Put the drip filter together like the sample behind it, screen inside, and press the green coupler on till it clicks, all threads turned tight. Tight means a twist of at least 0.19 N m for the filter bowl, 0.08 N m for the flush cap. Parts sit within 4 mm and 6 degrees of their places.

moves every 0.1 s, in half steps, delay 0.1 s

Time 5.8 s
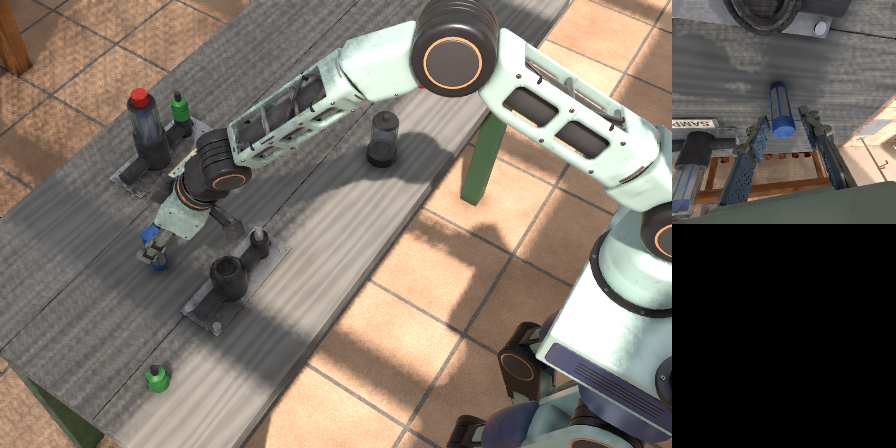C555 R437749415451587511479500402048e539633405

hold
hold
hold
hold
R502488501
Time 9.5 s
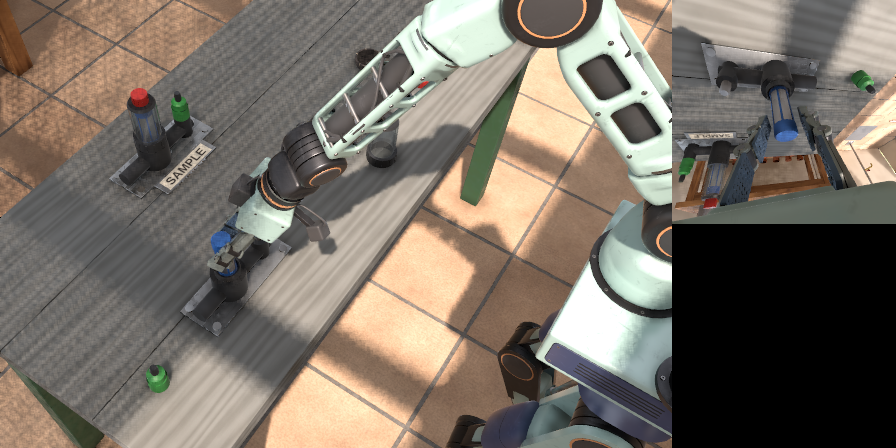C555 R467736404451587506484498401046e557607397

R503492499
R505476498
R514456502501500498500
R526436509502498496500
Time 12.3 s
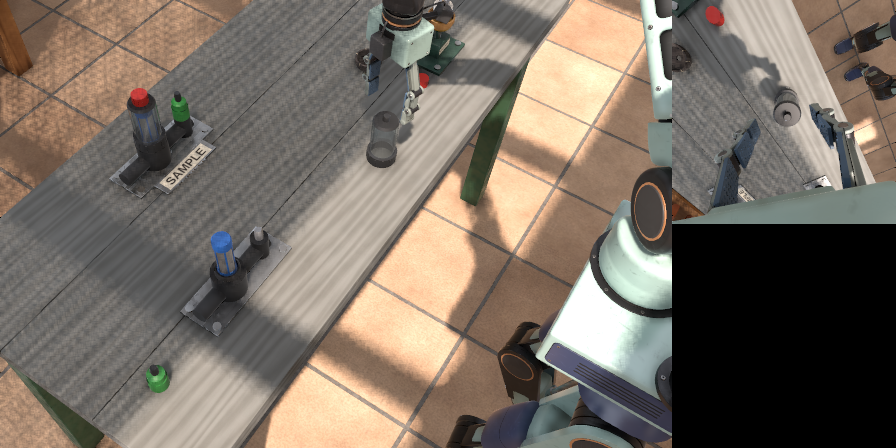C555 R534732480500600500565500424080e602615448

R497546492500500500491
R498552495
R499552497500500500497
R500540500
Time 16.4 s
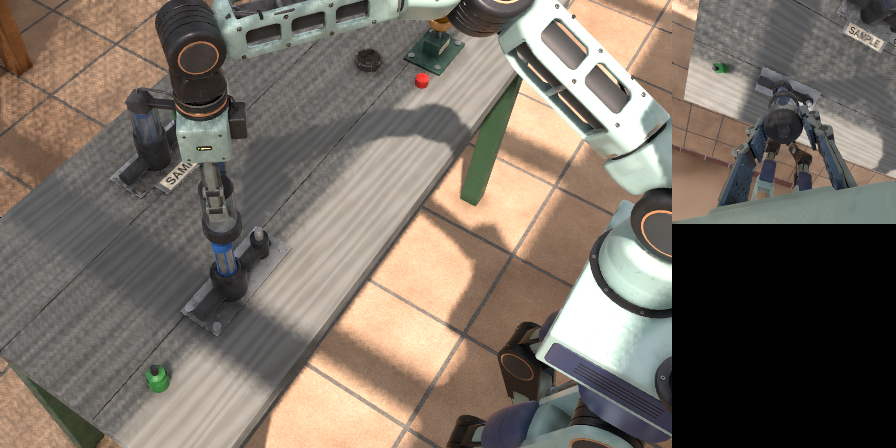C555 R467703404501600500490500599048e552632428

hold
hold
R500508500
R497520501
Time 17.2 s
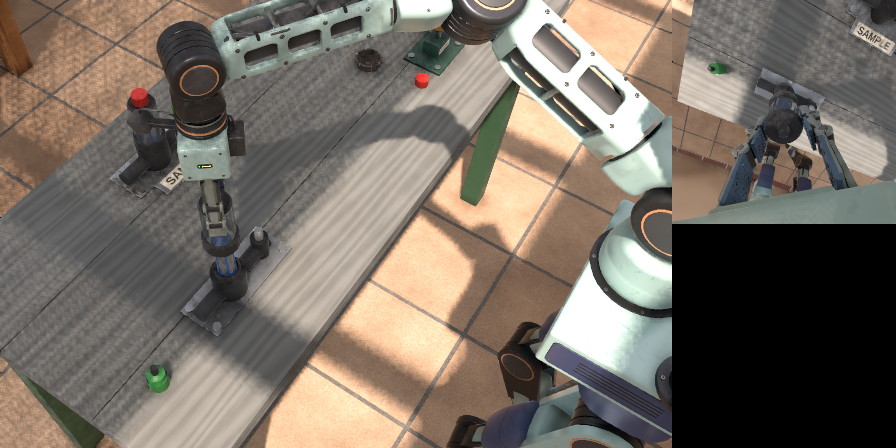C555 R467713404501600499490501599048e550636430

R500564500
R502562501
R502550501
R500536500
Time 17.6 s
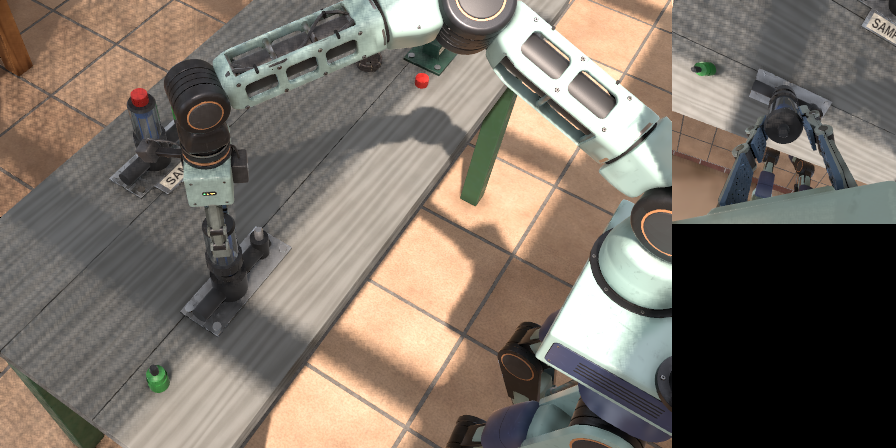C555 R467727404501600499490501599048e548642431

R500522500
R500514500e498512504
R500506500
R497506501
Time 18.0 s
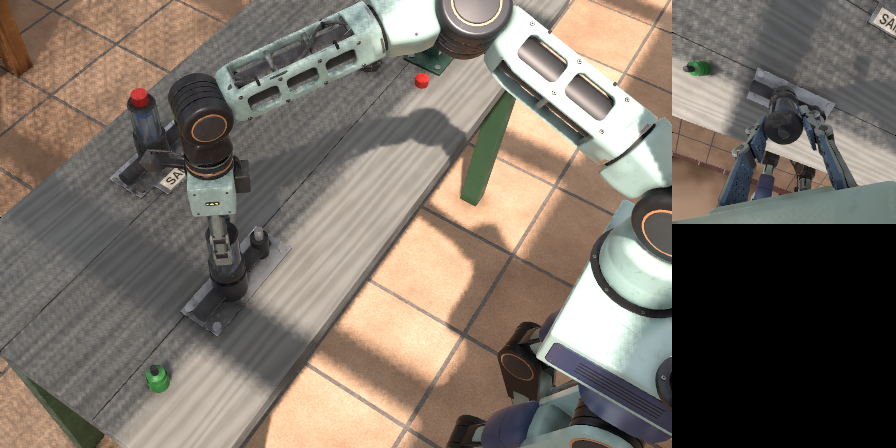C555 R467731404501600499490501599048e548645432

hold
hold
R500504500500550500500
R500502500500600500500
R500500500500618500500e500480489
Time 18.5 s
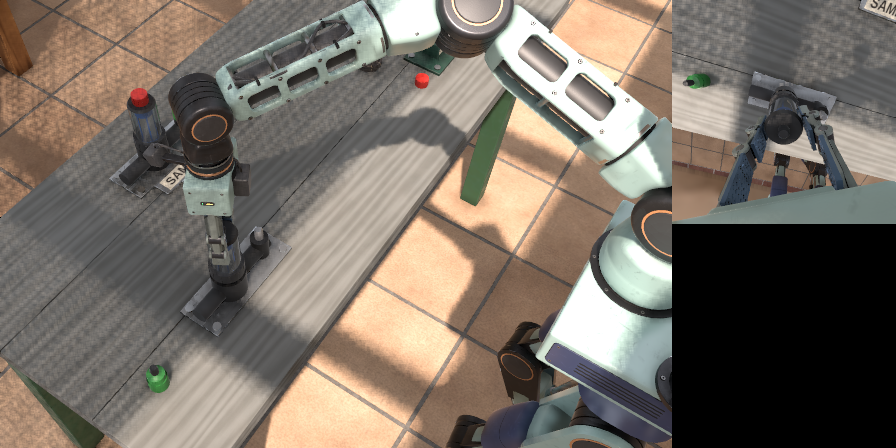C555 R467731404501600499515501599048e548644432

R500500500500620500500
R500500500500618500500
R500500500501620498500e497478481
R500500500501620498500
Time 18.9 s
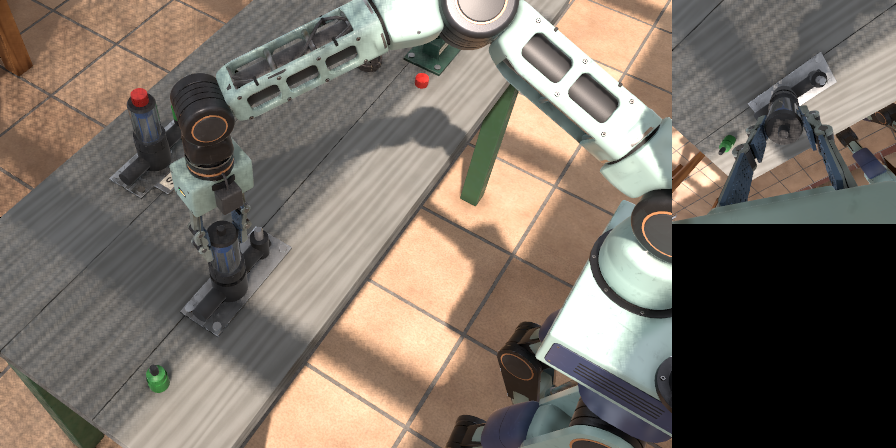C555 R467731404500600499586500550048e548639429

R500500500501618498500
R500500500501618498500e496482479
R500500500501620498500
R500500500501616498500
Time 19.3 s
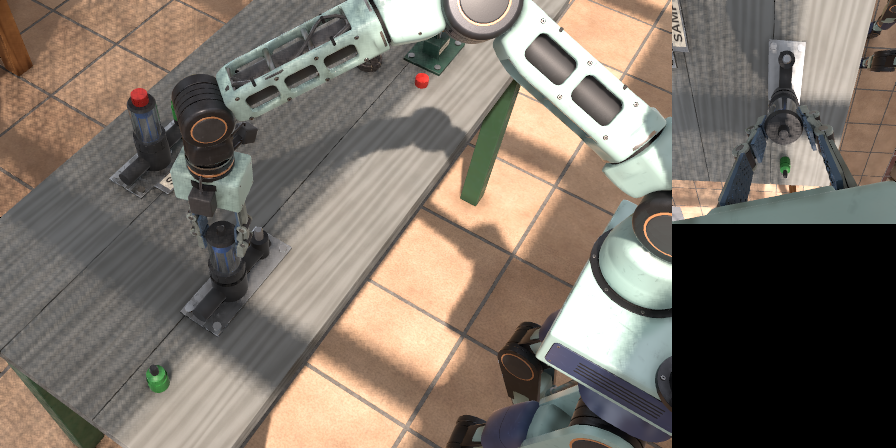C555 R467731404500600499593500463048e548634425

R498500499501616498500
R498500499501618498500e493488475
R498500499501620498500
R498500499501618498500
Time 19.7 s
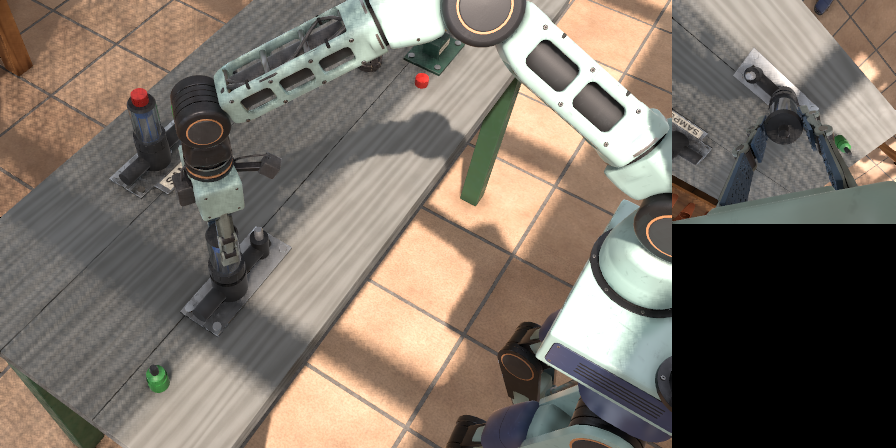C555 R467731404501600500529500404048e547630419

R498500499500618500500
R498500499502618501500
R498498499502618501500e498486475
R498498499502618501500
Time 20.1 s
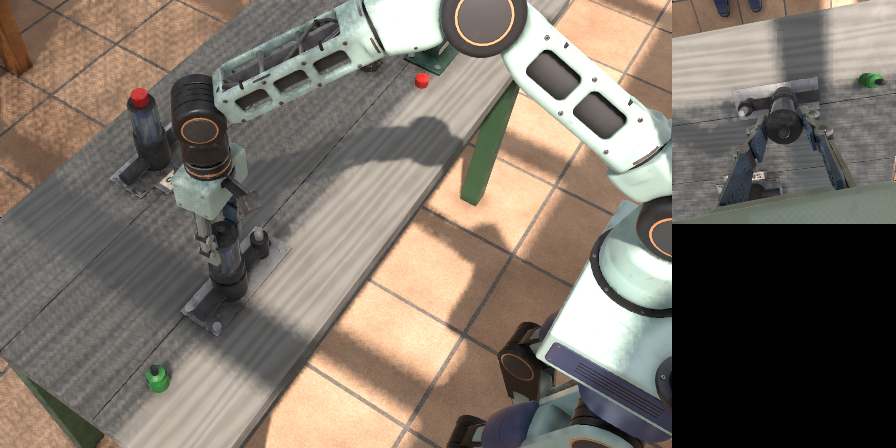C555 R467731404502600499443500418048e546627413

R498498499503616499500
R498498499503618499500
R498498499503618499500
R498498499503620499500e496492470
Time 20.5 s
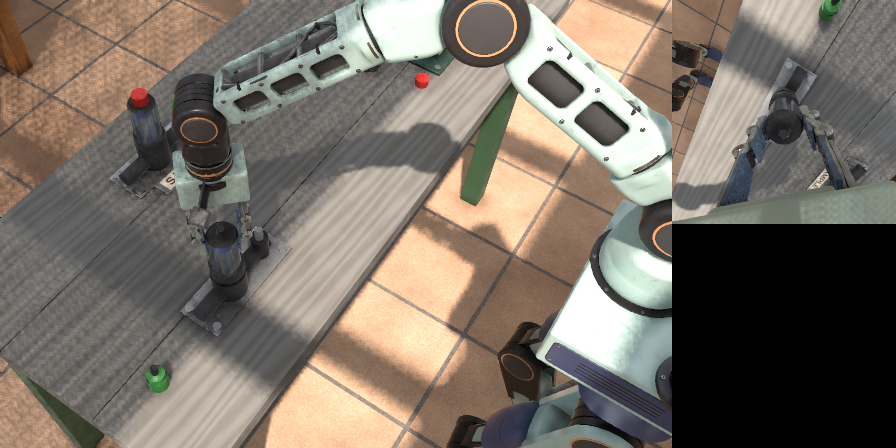C555 R467731404501600499400501492048e545624407

R498498499503618499500
R498498499501618498500
R498498499501616498500
R498498499501620498500
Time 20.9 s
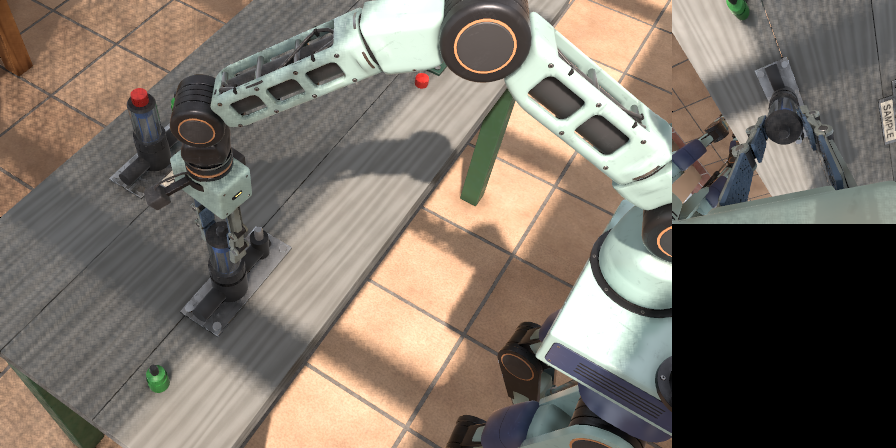C555 R467732404501600499432502573048e544622400

R500498500502612501500
R500498500502570501500
hold
hold
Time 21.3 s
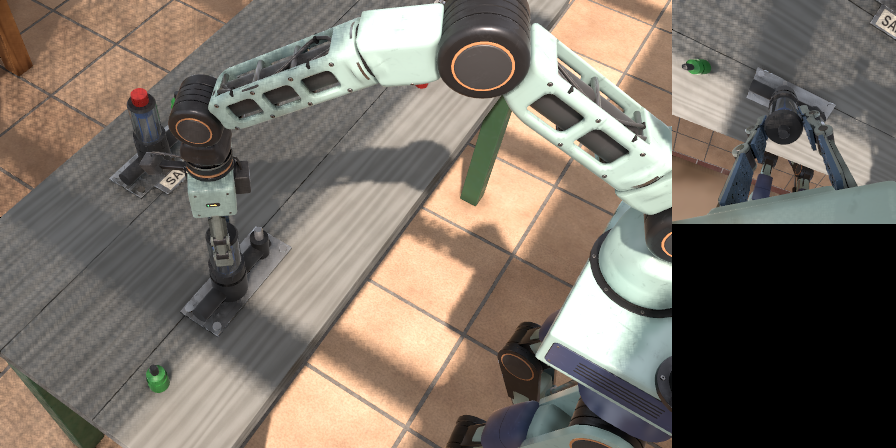C555 R467732404501600499489501599048e544621394

hold
R497498501502500501516
hold
R502500501500500500500
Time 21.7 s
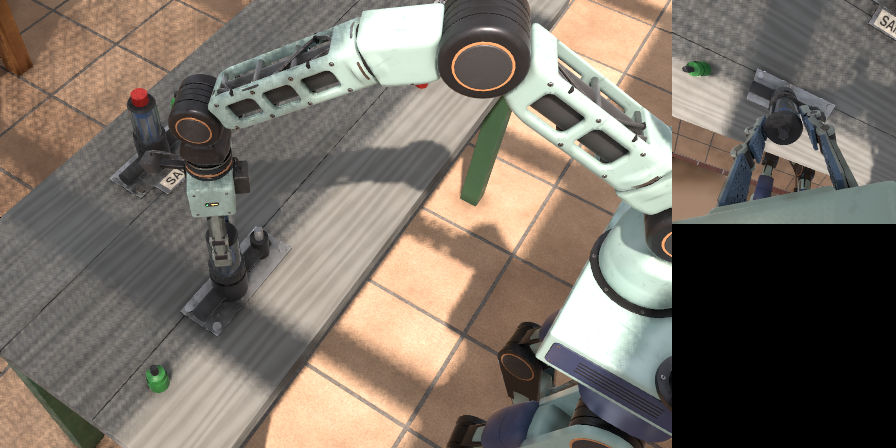C555 R467731404501600499490501599056e544621394

hold
R501500498500474500500
R501500498500426500500
R500500500500392500500
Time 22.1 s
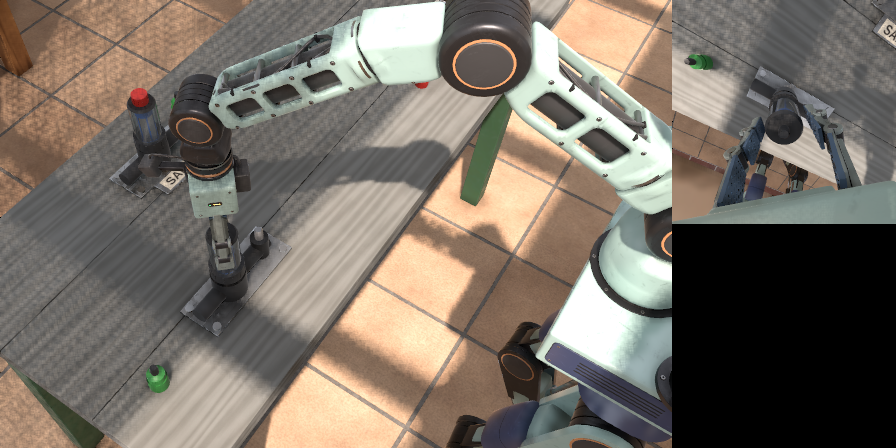C555 R467731404501600499475501597064e544621394

R501502503500382500500
R499502502500382500500
R500500500500382500500
R500500500500384500500e505510535
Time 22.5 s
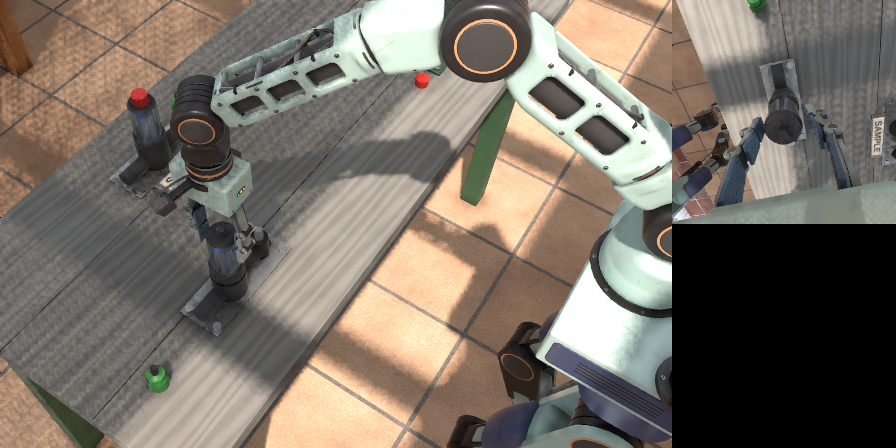C555 R467731404501600499409501541064e544622400

R501500498500382500500
R500500500498384499500
R500500500498384499500
R500500500500382500500
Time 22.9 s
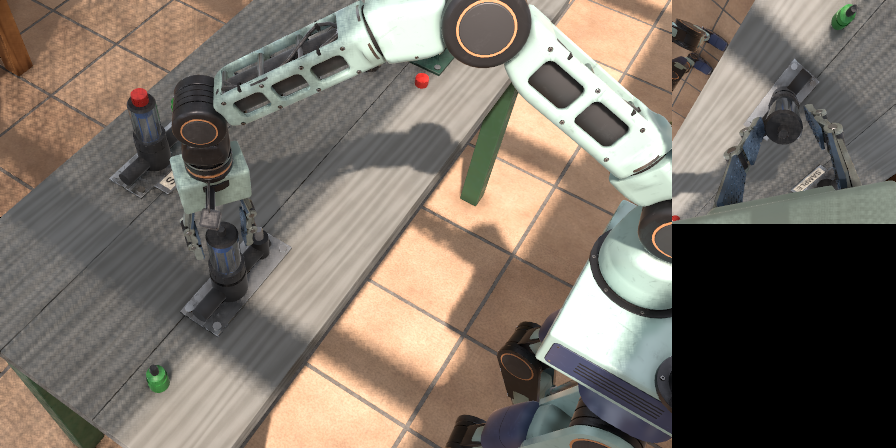C555 R467731404501600499411501454064e546624407

R500500500500384500500e504514532
R500500500500380500500
R499502502500382500500
R500500500500380500500
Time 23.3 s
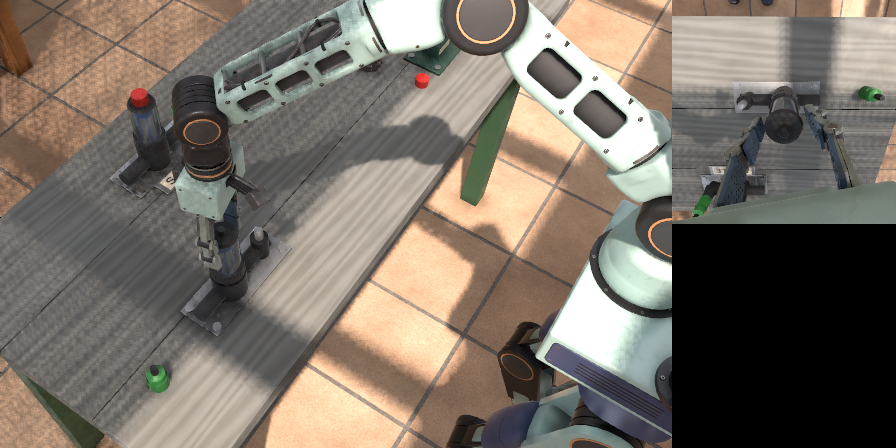C555 R467731404501600500479500402064e546627413

R501500498500382500500
R500502500498382499500e502522531
R500502500500382500500
R500502500500382500500
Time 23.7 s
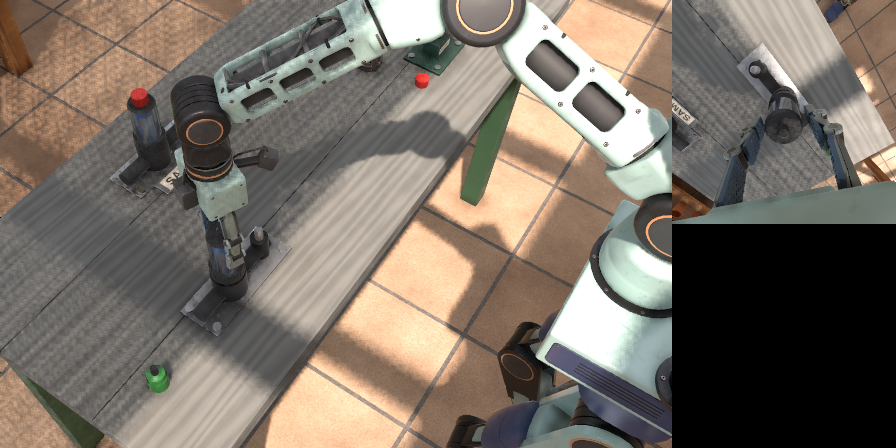C555 R467731404501600499564499423064e547630419

R501500498500384500500e502524525
R502500501500384500500
R502500501500384500500
R500500500500382500500
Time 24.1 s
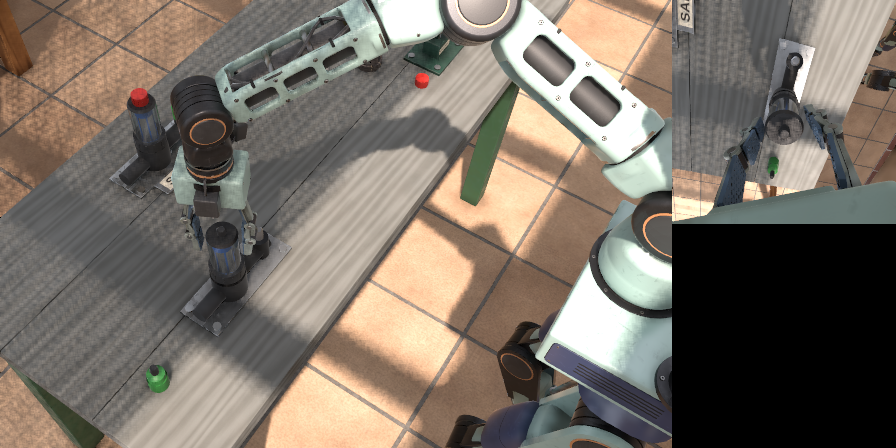C555 R467731404500600500600500502064e548635425

R498502499500380500500e499526522
R500502500500382500500
R500500500500384500500
R500500500500384500500e500524515
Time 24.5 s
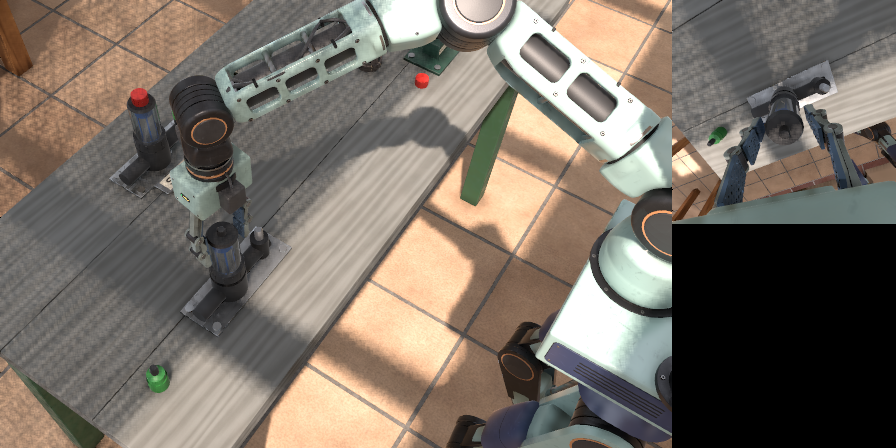C555 R467731404500600500560500580064e548640429

R500500500498382499500
R500500500498410499480
R500500500500456500500
hold
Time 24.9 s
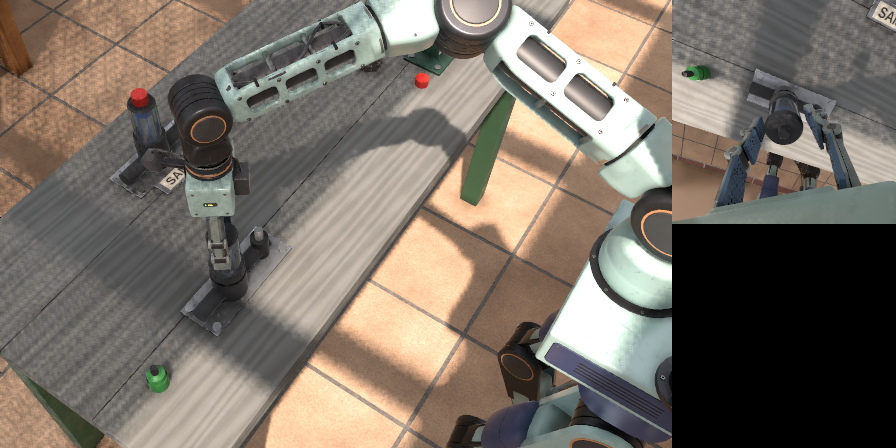C555 R467731404501600499491501600058e548644432

hold
R500500500500500500500
hold
R500500500500528500495
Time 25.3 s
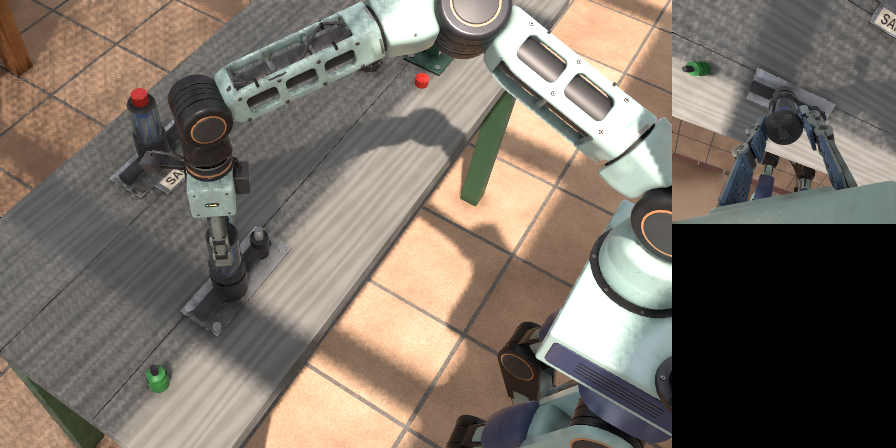C555 R467731404501600499489501599048e548644432

R500500500500574500500e501488494
R500500500500606500500
R500500500500618500500e498482488
R500500500502620501500
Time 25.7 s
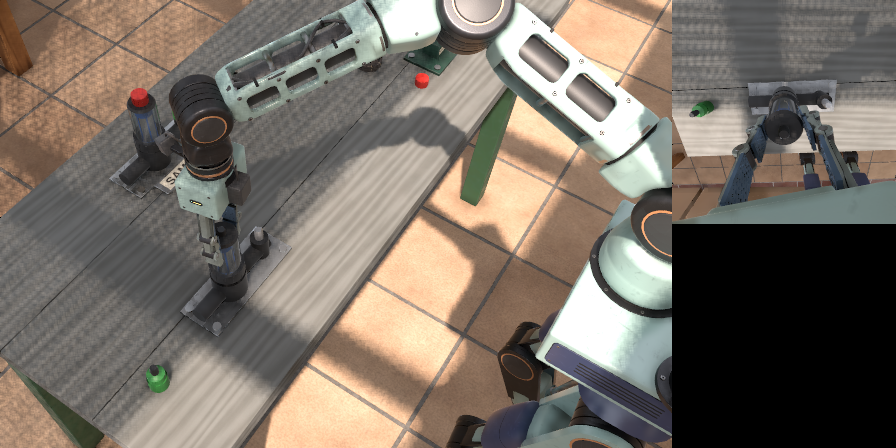C555 R467731404500600499547501588048e548642430

R500500500501618498500
R500500500501616498500
R500500500501620498500e498480480
R498500499503618499500
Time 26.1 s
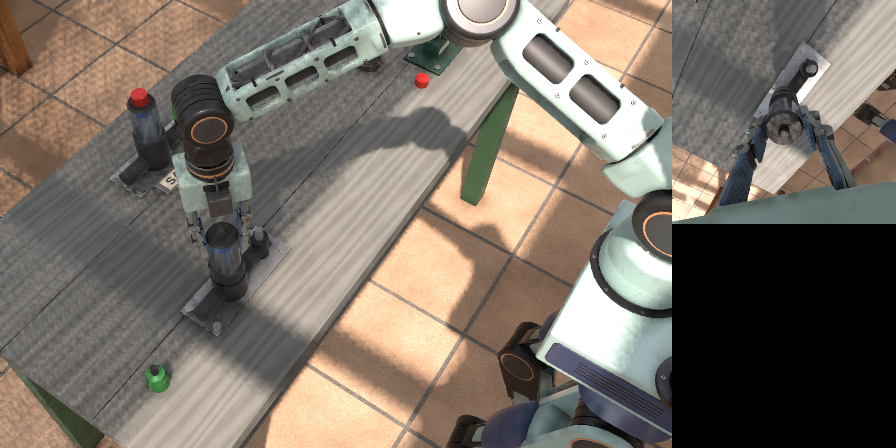C555 R467731404500600499598500518048e548636427

R498500499501618498500
R498500499501618498500e494484478
R498500499501618498500
R498500499500618500500
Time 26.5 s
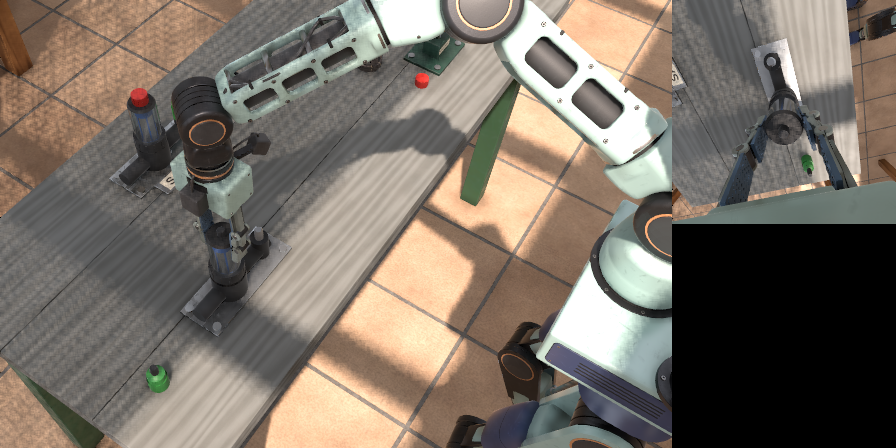C555 R467732404501600500576499435048e547632422

R498500499500620500500
R498500499500618500500
R498500499500618500500e497488477
R498500499500618500500
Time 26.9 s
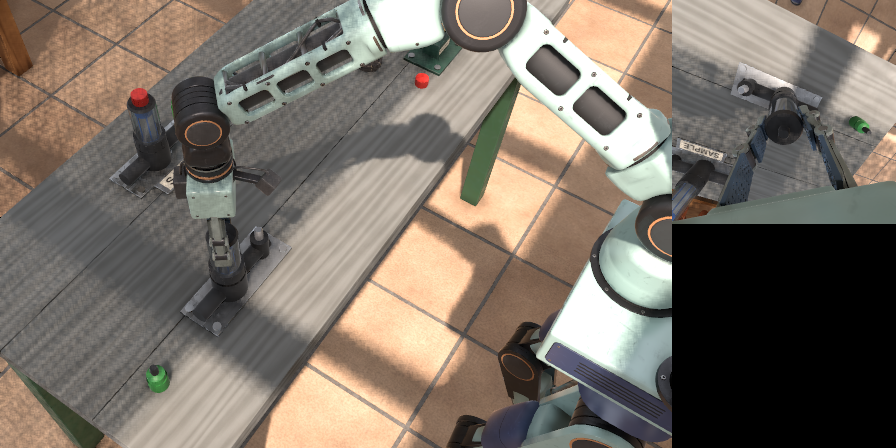C555 R467732404501600500496500400048e546628416

R498500499500620500500
R498498499502618501500
R498498499502618501500
R498498499502616501500e496490474
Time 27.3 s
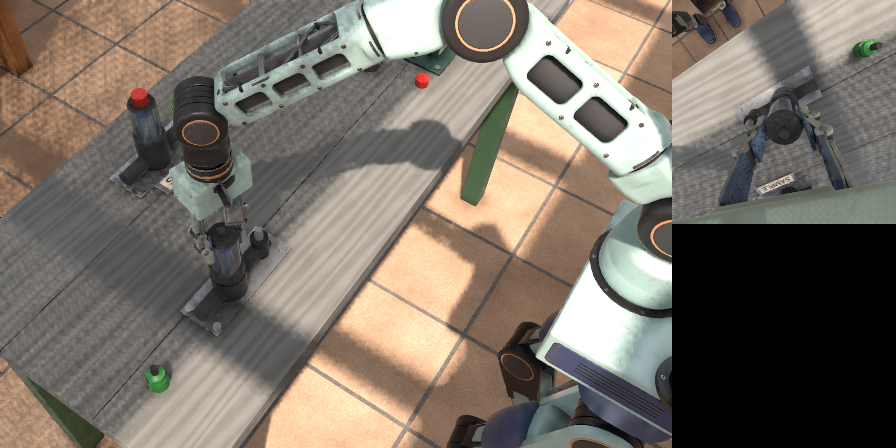C555 R467732404501600499419500441048e546625410

R498498499503618499500
R500498500500616500500
R500498500500618500500
R500498500501616498500
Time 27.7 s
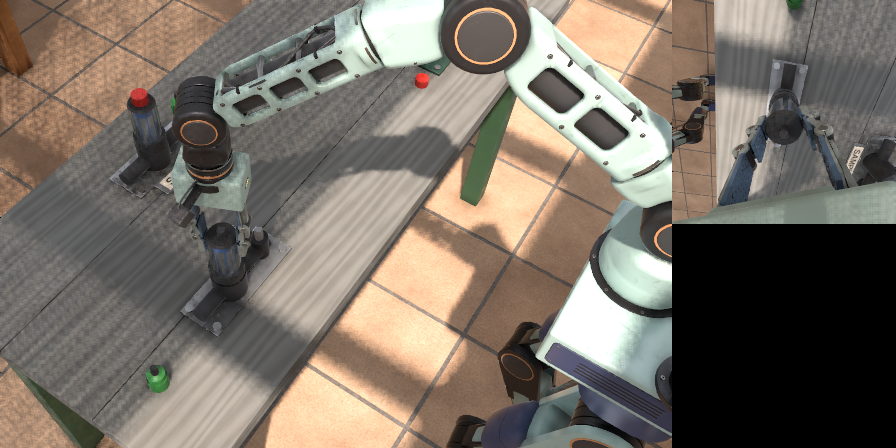C555 R467732404501600499403501526048e545623404

R498498499501620498500
R498498499501618498500e495498472
R500498500501618498500
R500498500500590500500
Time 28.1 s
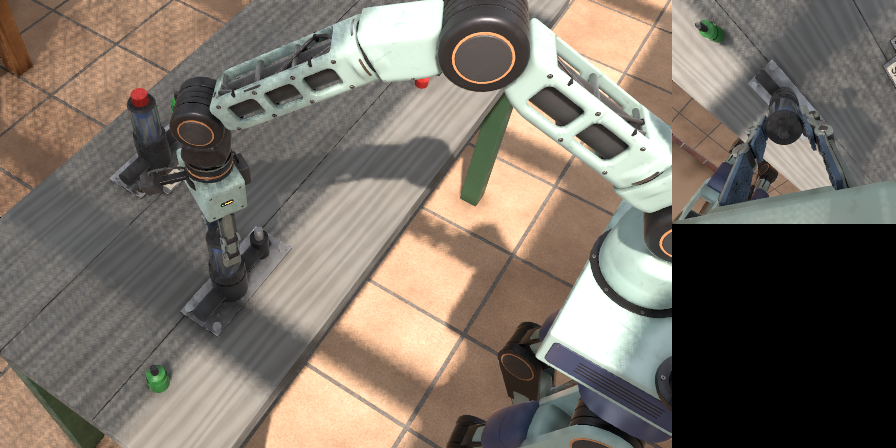C555 R467732404501600499461501592048e544622396

R500498500500542500500
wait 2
R498498499500500500500
hold
R500498500500500500516
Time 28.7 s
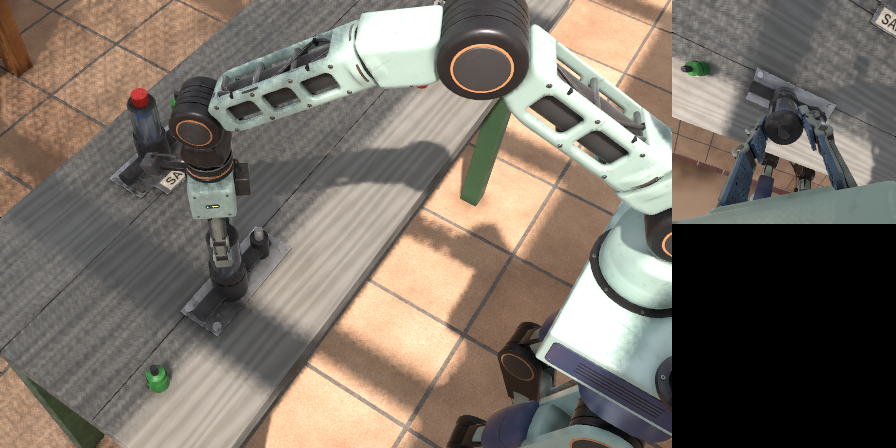C555 R467732404501600499490501599048e543621393

hold
R500498500
hold
hold
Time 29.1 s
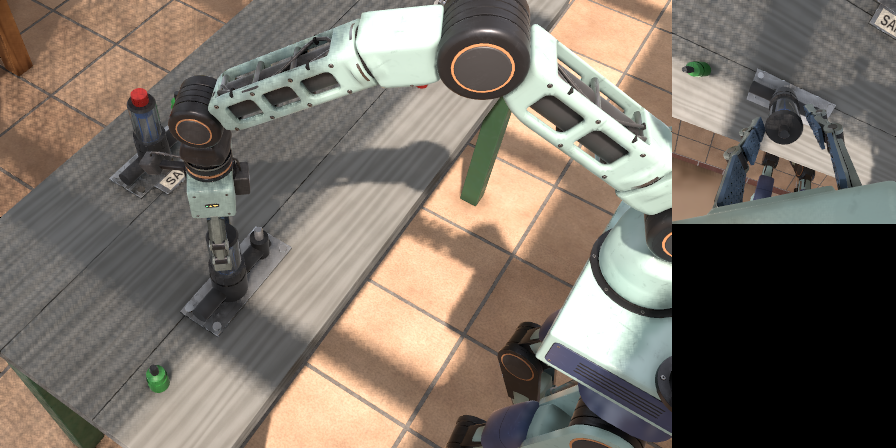C555 R467732404501600499490501599064e543621393

hold
R500500500500474500500
R500500500500426500500
R500500500500392500500
R502500501500382500500
